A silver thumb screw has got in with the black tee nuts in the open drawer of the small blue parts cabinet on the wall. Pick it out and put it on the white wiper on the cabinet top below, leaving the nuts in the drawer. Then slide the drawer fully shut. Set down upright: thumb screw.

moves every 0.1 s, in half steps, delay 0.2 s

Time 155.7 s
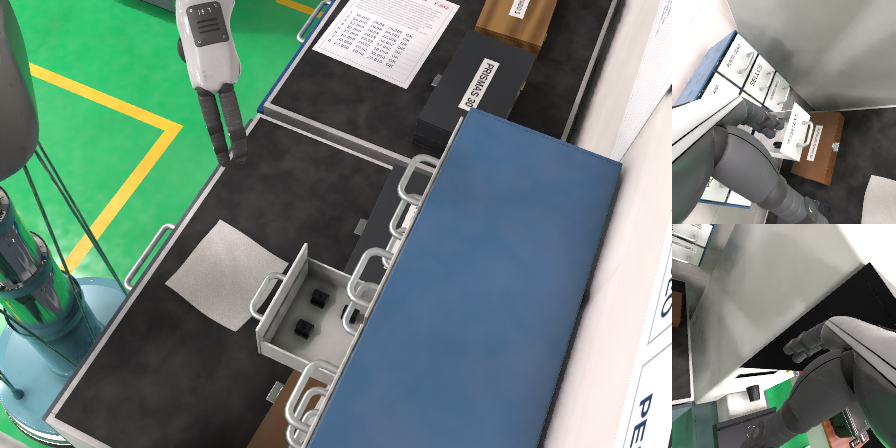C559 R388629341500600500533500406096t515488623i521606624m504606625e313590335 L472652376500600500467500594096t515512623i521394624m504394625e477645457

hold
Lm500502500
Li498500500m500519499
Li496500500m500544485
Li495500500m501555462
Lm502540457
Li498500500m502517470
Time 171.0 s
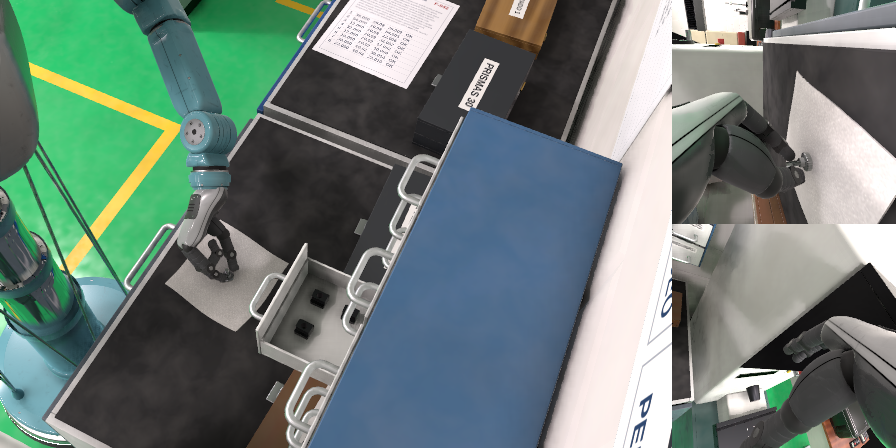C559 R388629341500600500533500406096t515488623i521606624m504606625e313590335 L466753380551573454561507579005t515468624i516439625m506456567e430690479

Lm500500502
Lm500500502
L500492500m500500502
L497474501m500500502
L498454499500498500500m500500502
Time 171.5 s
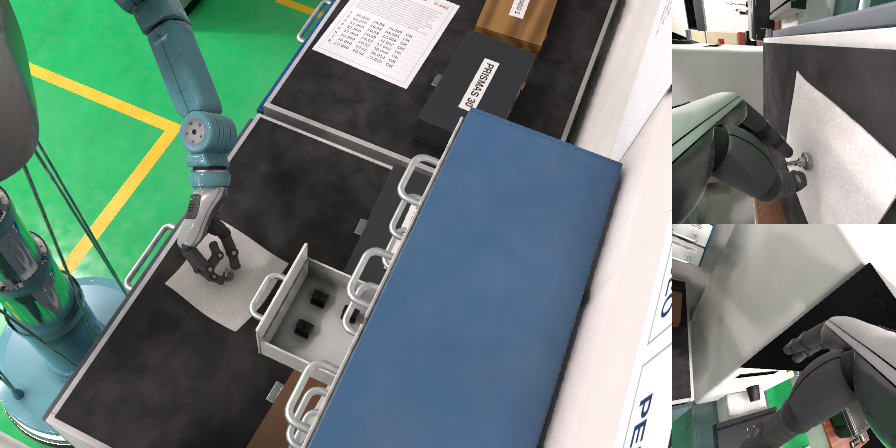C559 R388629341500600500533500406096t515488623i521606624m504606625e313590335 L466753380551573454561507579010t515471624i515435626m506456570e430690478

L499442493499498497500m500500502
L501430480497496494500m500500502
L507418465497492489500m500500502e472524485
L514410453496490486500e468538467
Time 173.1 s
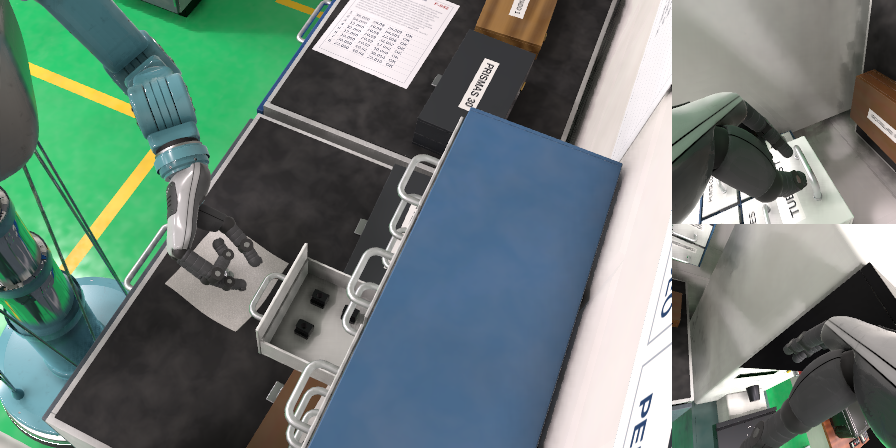C559 R388629341500600500533500406096t515488623i521606624m504606625e313589335 L481690346579548461544500590010t515471624i515435626m507456574e433704442

L539500478
L539500482
L547500480
L554500475t500501500e526486473
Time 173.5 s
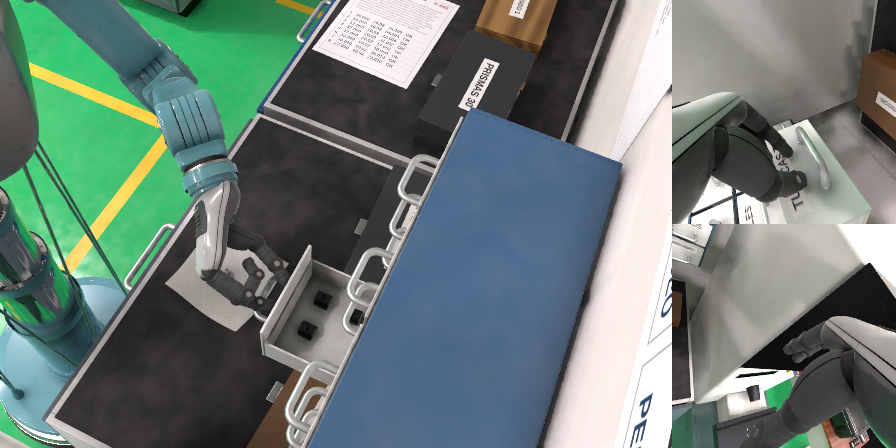C559 R388629341500600500533500406096t515488623i521606624m504606625e313589335 L490689340579547462544500590010t515471624i515435626m507456574e441701435

L560500473
L560500473
L557500474
L551500477
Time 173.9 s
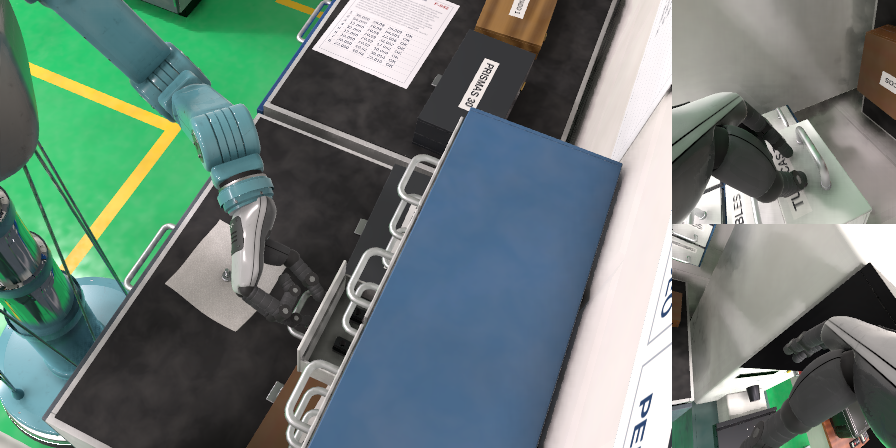C559 R388629341500600500533500406096t515488623i521606624m504606625e313590335 L499689335579547461544500590010t515471624i515435626m507456574e446698430

L542500481
L530500486
L521500491
L515500492t499500500
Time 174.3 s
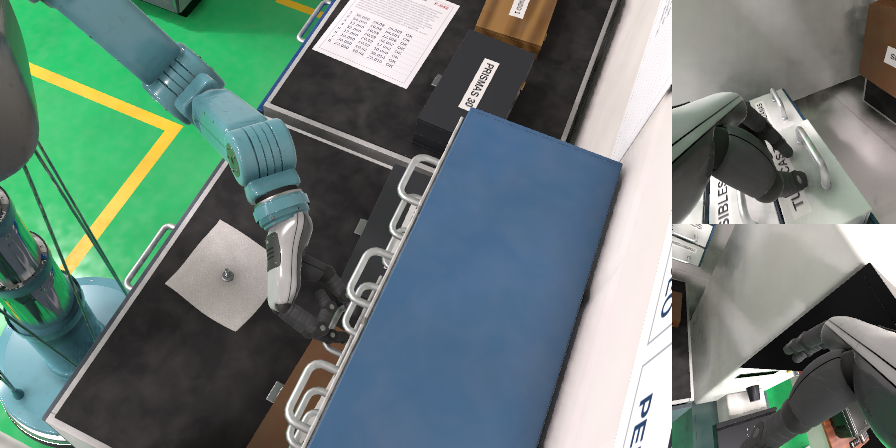C559 R388629341500600500533500406096t515488623i521606624m504606625e313589335 L511689330579547461544500590010t516471624i515435626m507456574e452693425

L512502495
L508500498
L505500498
L504500497
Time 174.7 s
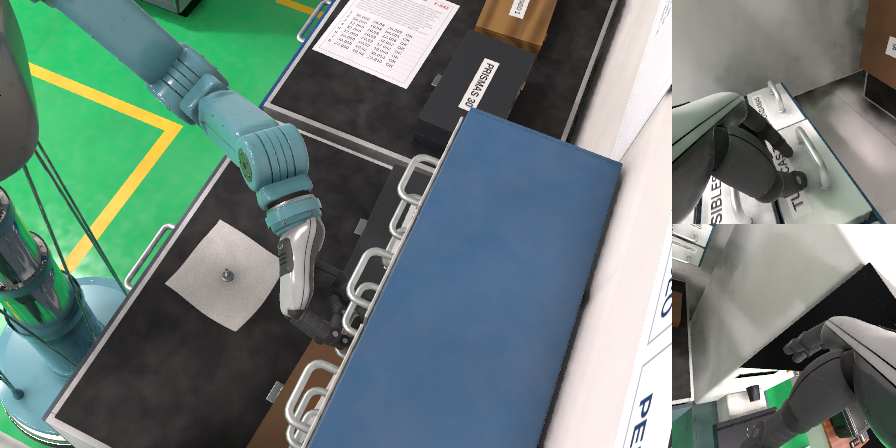C559 R388629341500600500533500406096t515488623i521606624m504606625e313589335 L513689328579547461544500590010t515471624i515435626m507456574e454692424

L504500497t499501500
L504500497
L506500497
hold
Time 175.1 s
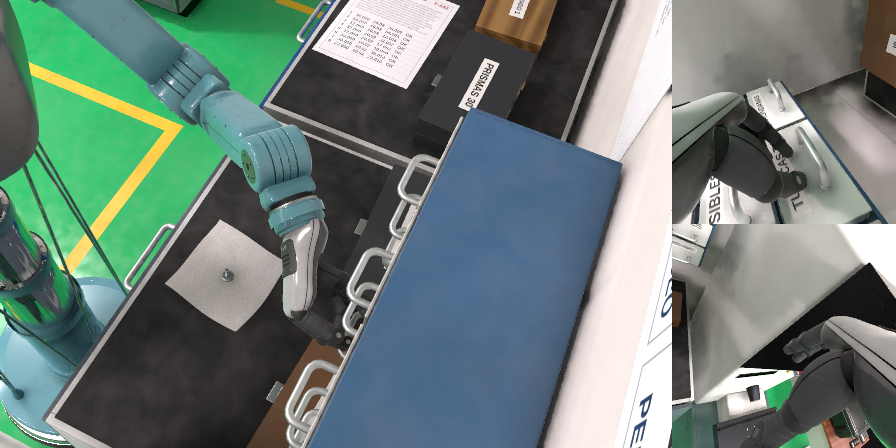C559 R388629341500600500533500406096t515488623i521606624m504606625e313590335 L514689328579547461544500590010t515471624i515435626m507456574e455691423

L508502498t499500500
hold
hold
Lt498500500
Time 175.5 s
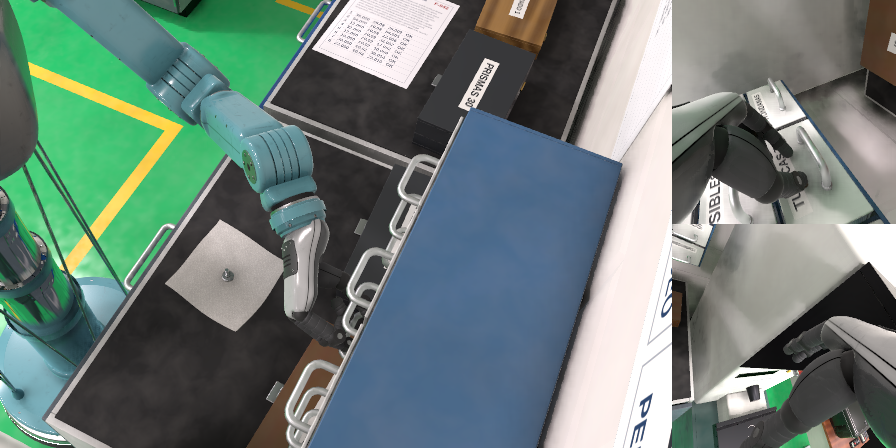C559 R387629342500600500533500406096t515488623i521606624m504606625e313590335 L515688328579547461544500590011t516472624i515435626m507456574e455691423

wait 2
L494500506t498505501i500495500
L479496514t498513500i500487499
L459494526500500500500t500516500i500485500e477522522
L442488537t501511500
L429486544t501505500i500496500
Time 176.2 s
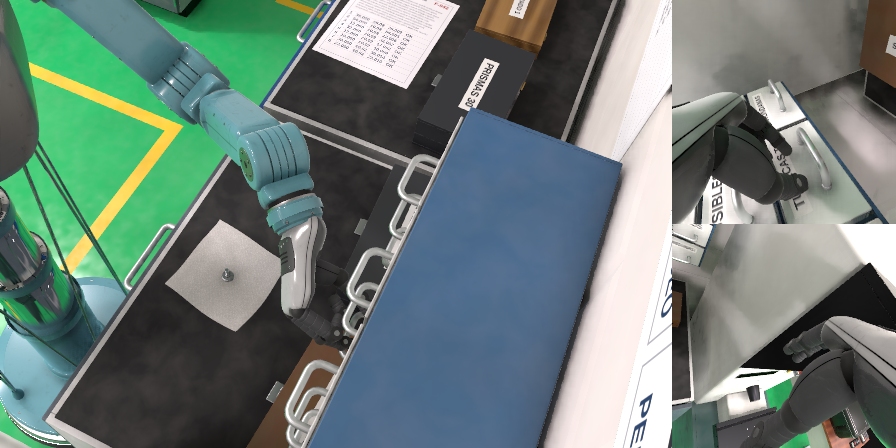C559 R388629341500600500533500406096t515488623i521606624m504606625e313590335 L513688329579547461544500590018t514476625i515430625m507456574e454692424

L426486545
L435488540
L445490534
L459492526
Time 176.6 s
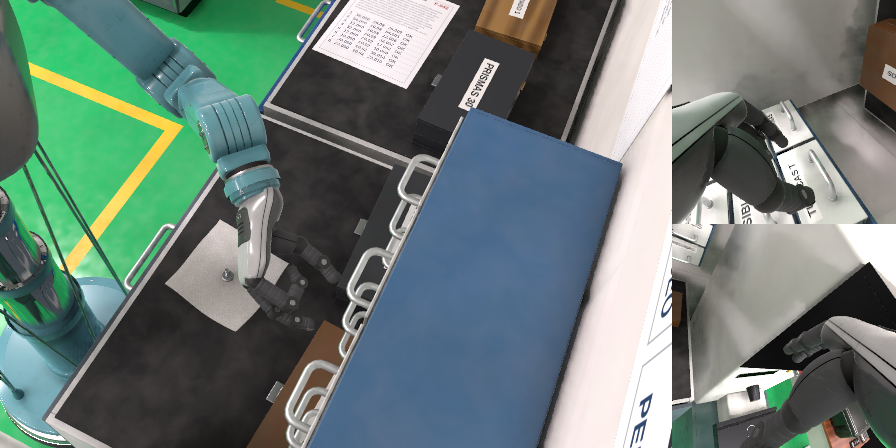C559 R388629341500600500533500406096t515488623i521606624m504606625e313590335 L500685338580547461544500590034t515487625i515420625m507456574e448697432

L473496517
L486498509
hold
hold
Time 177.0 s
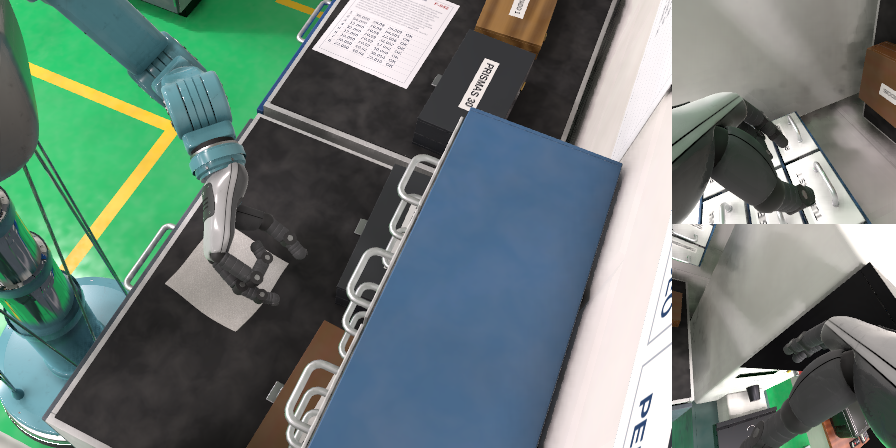C559 R388629341500600500533500406096t515488623i521606624m504606625e313590335 L491684344580547461544500590034t515487625i515420625m507456574e444699437

hold
hold
hold
hold
